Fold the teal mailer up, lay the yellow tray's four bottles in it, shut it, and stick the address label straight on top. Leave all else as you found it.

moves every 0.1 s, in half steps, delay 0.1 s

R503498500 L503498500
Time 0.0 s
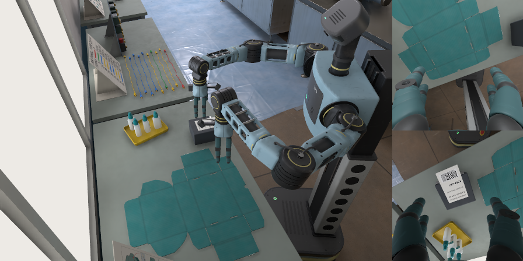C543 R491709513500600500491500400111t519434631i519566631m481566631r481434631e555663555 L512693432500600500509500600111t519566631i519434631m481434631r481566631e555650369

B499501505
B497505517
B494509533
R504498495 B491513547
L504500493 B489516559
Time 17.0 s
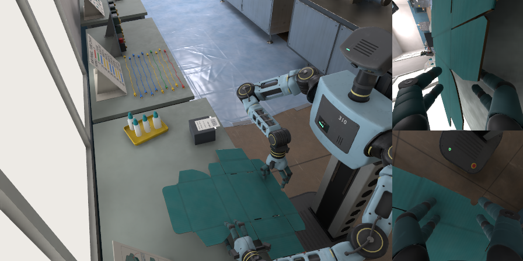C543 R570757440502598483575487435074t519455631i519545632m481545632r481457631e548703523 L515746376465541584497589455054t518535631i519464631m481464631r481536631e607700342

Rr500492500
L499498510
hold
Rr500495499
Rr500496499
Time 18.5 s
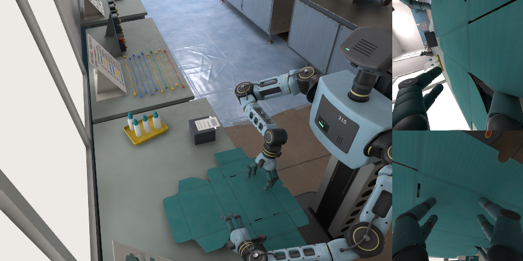C543 R546750431470592475562499422074t519455631i519545632m481545632r481453631e546699519 L513746381464541584497589455055t518536631i519464631m481464631r481536631e606701342

R478528491490508515500e507516501 L509490505500508521500t500494500i500509499m500509499r500491499
R496532499 L523476510502522558500t500482497i500527494m500527494r500473494
R499530502 L539466516501534589500t500471491i500543483m500543483r500456483
R499528502i500501499 L548458518498542602500t500469488i500542478m500542478r500455478
L557458520490544606500t500483494i500522489m500522489r500475488
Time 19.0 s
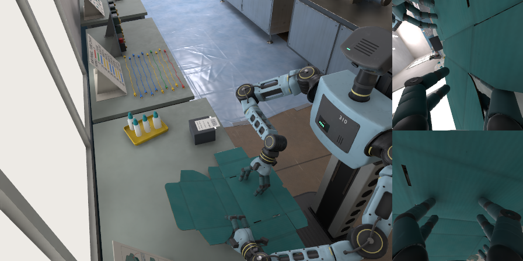C543 R542752429459587472558500418075t518453631i519544631m481545632r481454631e546701519 L518742382464529589463583458008t518517627i519493624m481493624r481511626e611705342

Rt501502501 L565460520481540606500t500487497i500506500m500513495r500487496
Ri500501501 L574470522473534607500t500494499i500502500m500506498r500493498
L578482523467532607500t500500499i500501499m500500499r500499500
L581498526459532607500t500503499i500499498m500498499r500502499
Ri500502502 L584516526452532607500t500503499i500499498m500498499r500502499
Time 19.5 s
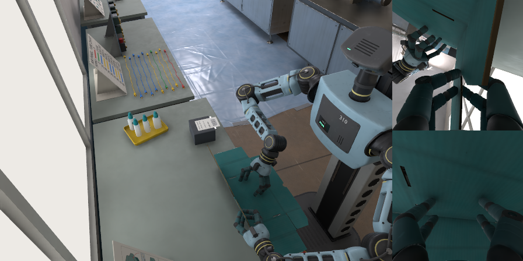C543 R542753429460587472557500418075t518454631i519545630m481545632r481454631e546701519 L532736387471519594409523467000t518515627i519498622m481494624r481510626e624708337

Rt501502501 L585536524440532607500m500498500
L585552524429528611500t500501500i500497500m500497501r500501500
L571548522435522595500t500502501i500493503m500495502r500502501
L543532514457514561500t500502501
L503504503493504508500t500505504i500489509m500492506r500503504
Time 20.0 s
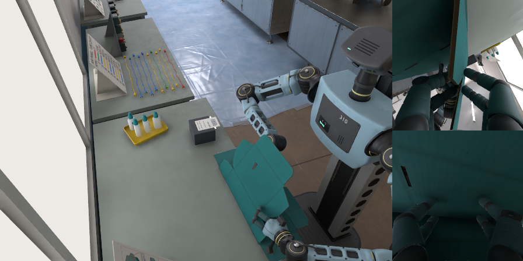C543 R542752429460587471558500418075t518454631i519545631m481545632r481454631e546701519 L549744391467538587417444493007t518518627i519494622m481490624r481518627e640705332

Rt502502501 L463474494535494451500t500497502i500501504m500504502r500487499e450506509
L432458486557482414500t500486496i500517494m500519493r500471489e419510519
L416456474560474398500t500474487i500534477m500535477r500458474
L428474463535468403500t500481490i500527482m500527482r500470481
Rt502502501 L454500449496466417500t500492497i500514492m500516491r500482490
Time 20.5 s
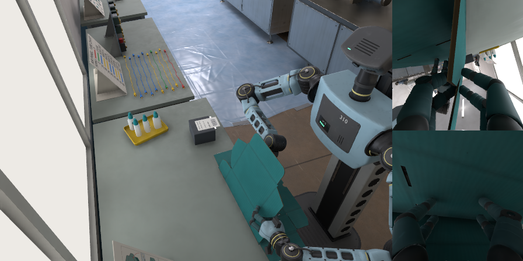C543 R542752429460587471558500419075t518455631i519546631m481545632r481454631e546701519 L540739389472527592404485476000t518511626i519498624m481495625r481508626e628706335

L482520439463466430500t500498500i500506497m500507497r500490496
L505534430442468436500t500504502i500498501m500499501r500499500
Rt502499501i500499501 L516534439436460436500t500506502i500494502m500496501r500503501
L518518468439444433500t500506502i500491504m500494502r500506502
Rt502499501i500499502 L514500502442430430500t500500501i500496503m500498502r500502502
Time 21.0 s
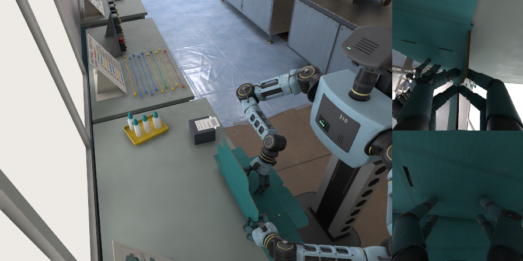C543 R542752429460587471558500419075t518455631i519546631m481545632r481454631e546701519 L538743378474564572416521450005t518516629i519495626m481493627r481510627e627694329

L507492528446418428500t500499501i500497503m500498503r500502502
Ri500500501 L500488540448412425500t500499501i500499502m500498502r500501502
Rt501503500i500494500m500495500r500506500 L493488544448408423500i500498501r500502501
Rt500509499i500485499m500486499r500515499 L484490545451408420500i500498501m500497501r500502501
Rt500515499i500476498m500477498r500524498 L476494545454408419500t500499500i500498501
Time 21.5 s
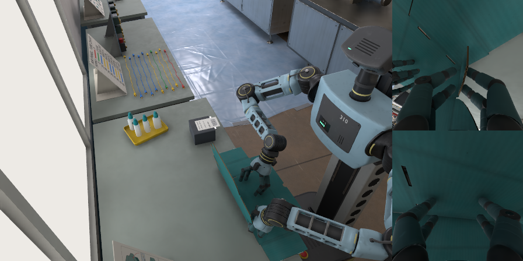C543 R542752429460587471558500419075t518454631i519545631m481543632r481456631e546701519 L539743383489595529474525407013t518519631i519490630m481489630r481515630e610685334

Ri500479499m500483498r500517499 L477496538464424431500t501500500i500498501r500501501
Rt501510500i500485500m500495499r500505500 L483498528476448452500m500498501
Rt501506501i500489501m500506501r500493501 L491500519488472474500t500501500i500498500
Rt501503501i500492501m500511501r500489501 Lr500498499
Rt501502501i500494501m500511501r500489501 L499502507
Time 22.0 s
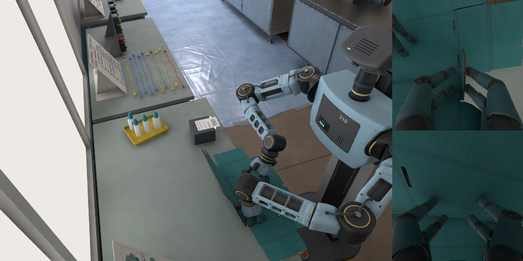C543 R542753429460587471558499419071t517457630i519545630m481530631r481470631e546701519 L536742388518598509522505403016t519520631i519488631m481486631r481519632e594683347

Rt501501501i500496501m500509501r500491501 Lt500499500
Ri500497501m500507500 L499502504501500498500m500499500
Rt501500501i500498501m500505500r500495500
hold
Ri500499501m500503500r500497500 L501502498t500494498i500507498m500507497r500489497
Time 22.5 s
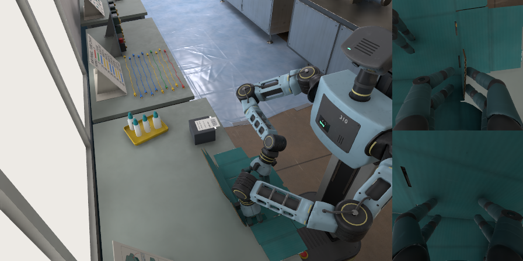C543 R542752429460587471558500418072t517456631i519544630m481541631r481459632e546701519 L536742388519598509523504403017t518520631i519487630m481485631r481520631e593683348

L504502490t500488496i500517493m500517493r500480493
Rr500498500 L503502487t500479490i500529483m500530483r500466482
Lt500473484i500536470m500537471r500458469
Rt501499501i500500501m500501500 Li500531473m500529476r500462470
Lm500529475
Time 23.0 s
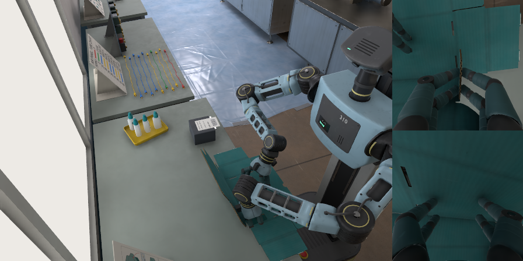C543 R542752429460587472558500418072t517457631i519545630m481543631r481457632e546701519 L537743386519598509523505403000t518511627i519498626m481498626r481510629e594683347

hold
Rt501499500
hold
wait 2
L503498503500500503500
L510500504494500516500
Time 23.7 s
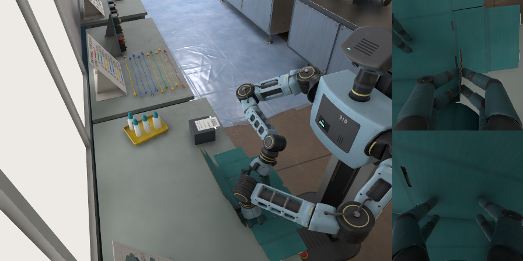C543 R542753429460587471558500418072t517457630i519545630m481544631r481457632e547701519 L537743386519598509523505403000t518511627i519498626m481498626r481510629e594683346

L519500509489500530500
L526504510484500542500
L528506511486500546500
L528508511485500548500
L528510511484500545500
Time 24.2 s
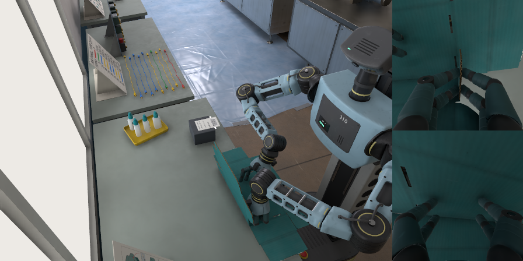C543 R542753429460587471558500418072t517457630i519545630m481544631r481457632e547701519 L541744387491600499522501402000t518510627i519498626m481498626r481510629e603683338

L517514507491500532500
R497516503 L507514504495500517500
R498478511 L500512503
R496440526500494503500t501503501i500496501m500497500r500503500
R480430559508466509500t501513500i500480499m500483499r500517499
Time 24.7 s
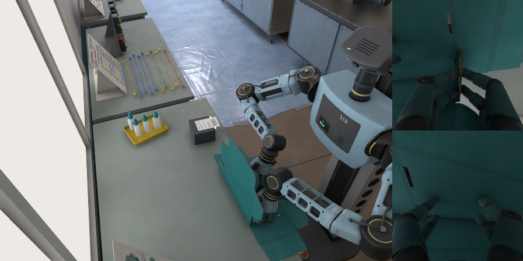C543 R541750430460587471558500419071t518456631i519544631m481543631r481457632e546700521 L543745388477597494522499402000t518511627i519499626m481498626r481510629e607683336

R463446593518434516500t500524497i500465494m500467494r500533494
R447474621526408522500t500502500i500498500m500498500r500502500
R439488636527394527500t500498500i500502500m500501500r500499500
R434494642525388532500m500510501r500490501
R430496641522388535500t500499500m500504500
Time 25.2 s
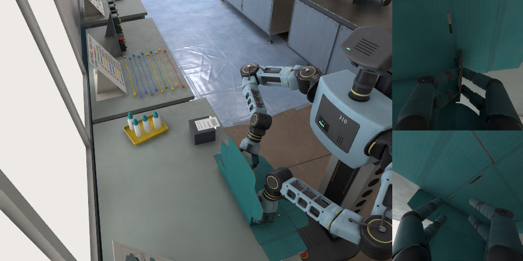C543 R531743453468587462593521469049t518466631i519531631m481531631r481469631e557685550 L543745388477597494522499402000t518511627i519499626m481498626r481510629e607683336

R422504625518398534500t500501500i500502500r500498500 Lt500478488i500529476
R414514600515414532500
R411534547509444524500
R420550497505470512500e460516467
R459548456e446522455
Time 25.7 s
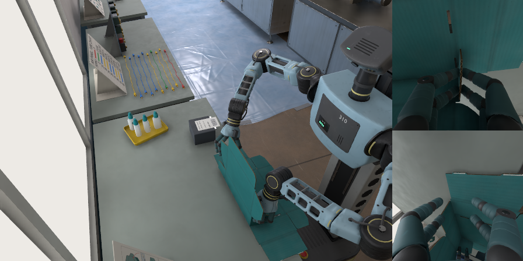C543 R514747470475585454589539523050t518467631i519533631m481533631r481467631e566680559 L543745388477597494522499402000t518511627i519499626m481498626r481510629e607683336

R505534437e455518460
R556516448
R590506465i500503501
R602498462i500506502
R596494446i500508502
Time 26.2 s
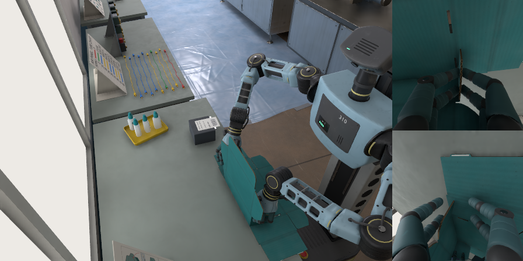C543 R523750461475585454589539524044t518467631i519527630m481533631r481466631e563682555 L543745388477597494522499402000t518511627i519499626m481498626r481510629e607683336

R570490418i500509502
R542488401i500508501
R509490402r500501500e439522425
R489492416e447514430
R487496446i500499499
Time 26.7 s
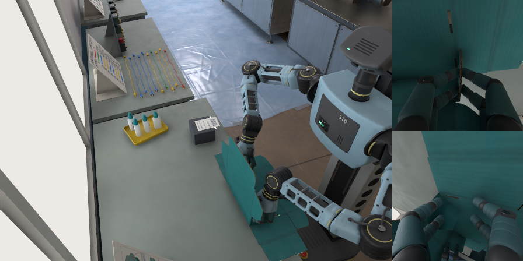C543 R531749444475585454589539524053t518467631i519536632m481533631r481468631e553687543 L543745388477597494522499402000t518511627i519499626m481498626r481510629e607684336

R494492473t500497500i500501499m500504500r500495500
R515466492503500500500r500494500
R538440499508500499500t500497500i500501500r500493500
R576446495524502494500r500494500
R611470489540502490500e454486417
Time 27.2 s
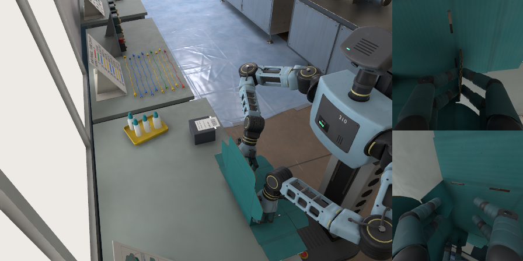C543 R535742440475588458589537526056t519464631i519537631m481536631r481463631e550685539 L543745388477597494522499402000t518511627i519499626m481498626r481510629e607684336

R633492482552504487500r500499500e442494372
R642502481557504486500r500501500e445498345
R640518493554504497500r500502500
R632536507547504507500
R609554516532504518500
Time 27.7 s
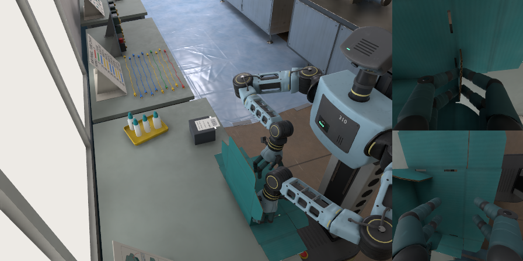C543 R563743439479598493592522533056t519464631i519537631m481536631r481463631e540686511 L543745388477597494522499402000t518511627i519499626m481498626r481510629e607684336

R580564518521502524500
R549566511509500526500
R524560506502500525500 Lm500529475r500463469
R510544504497500519500
R503526503498500511500
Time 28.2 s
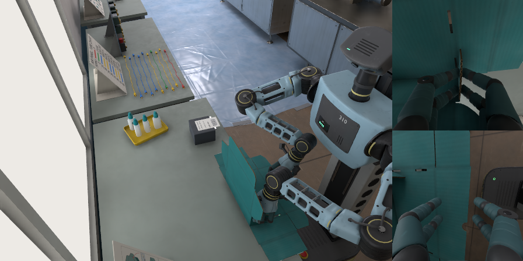C543 R573756441463593501587535534056t519464631i519537631m481536631r481463631e542693495 L543745388477597494522499402000t518511627i519499626m481498626r481510629e607684336

R502512501
hold
hold
hold
R483502495496500502500t500503500i500496500m500497500r500504500
R467504489495502503500t500509499i500486498m500486498r500514498
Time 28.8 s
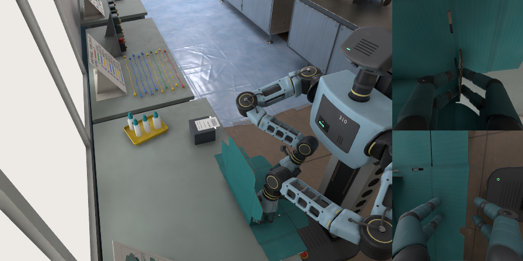C543 R573757441460592500586537534056t519464631i519537631m481536631r481463631e542694495 L543745388477597494522499402000t518511627i519499626m481498626r481510629e607684336

R467496489496502502500t500503500i500497500m500497500r500503500
R480486493497502497500t500513498i500481496m500481496r500519496
R486470495498500487500t500497501i500502501m500504501r500496501
R484456494497500476500m500505501r500496501
R479450484498500469500t500493501i500506501m500509502
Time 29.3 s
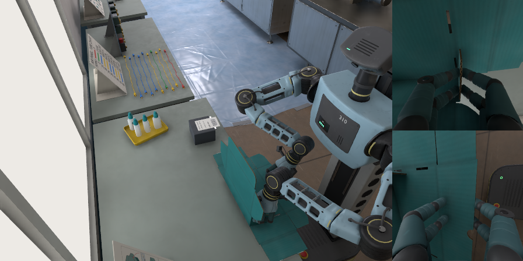C543 R568755439463593498588535532041t519472630i519530631m481528630r481474630e541691500 L543745388477597494522499403000t518511627i519498626m481498625r481510629e607684336

R477452475499500465500i500503500m500505501e492470530
R472454465497498468500
R466458460494500471500i500497500m500497500
R460466457491500474500i500495500m500494500 Lt500479488i500529477m500527477r500461468
R458472457491500476500i500491500m500494500 L502510504
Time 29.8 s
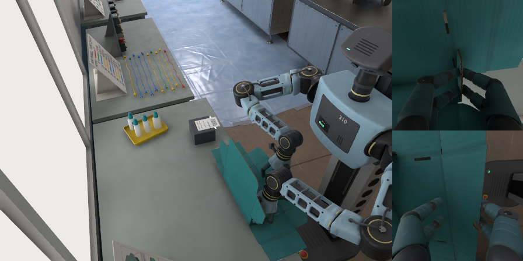C543 R564746434485599497593515533059t519467631i519542631m481539632r481468631e540686505 L542745387477597494523499403000t518511627i519499626m481499625r481511629e607684336

R455480458490500481500i500488500m500493500
R455486455489500482500i500488499m500492499
R456492456488500487500i500489499m500491499
R456498456487500491500i500491499
R455508458487500497500m500492499
